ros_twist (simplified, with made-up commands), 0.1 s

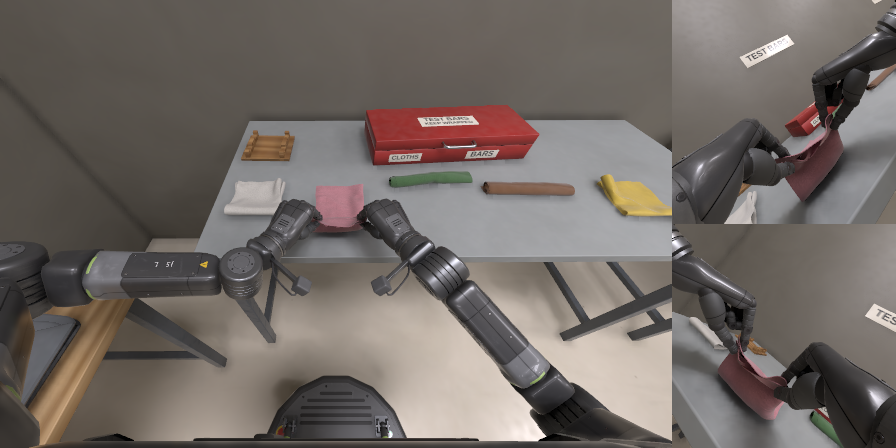R 470 -62 946, 61 34 -71, 62 35 70, 0, tips 14 39 125, 17 54 126, 6 45 64, -10 42 57, -22 42 51. L 469 46 946, 61 -34 -72, -63 34 -70, 0, tips 16 -39 125, 18 -53 126, 6 -45 63, -10 -43 56, -22 -42 51. Base. Head 0 49. Camera 83 0 1397, 64 0 -77, 0 -100 0

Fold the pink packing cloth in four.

right_twist: {linear: {x: 0.095, y: 0.001, z: 0.039}, angular: {x: -0.23, y: 0.41, z: 0.03}}
right_gripper: {position: 0.000}
right_thumb: {thumb_x: 0.002, thumb_y: 0.022, thumb_z: -0.009}
right_index: {index_x: -0.001, index_y: -0.015, index_z: -0.010}
right_middle: {middle_x: 0.000, middle_y: 0.000, middle_z: 0.000}
right_ring: {ring_x: 0.000, ring_y: 0.000, ring_z: 0.000}
right_little: {little_x: 0.000, little_y: 0.000, little_z: 0.000}
left_twist: {linear: {x: 0.095, y: 0.001, z: 0.045}, angular: {x: 0.27, y: 0.42, z: -0.04}}
left_gripper: {position: 0.000}
left_thumb: {thumb_x: 0.000, thumb_y: 0.000, thumb_z: 0.000}
left_index: {index_x: 0.000, index_y: 0.000, index_z: 0.000}
left_middle: {middle_x: 0.000, middle_y: 0.000, middle_z: 0.000}
left_ring: {ring_x: 0.000, ring_y: 0.000, ring_z: 0.000}
left_little: {little_x: 0.000, little_y: 0.000, little_z: 0.000}
cmd_vel: {linear: {x: 0.000, y: 0.000}, angular: {z: 0.00}}
head: {pan: 0.00, tilt: 0.00}
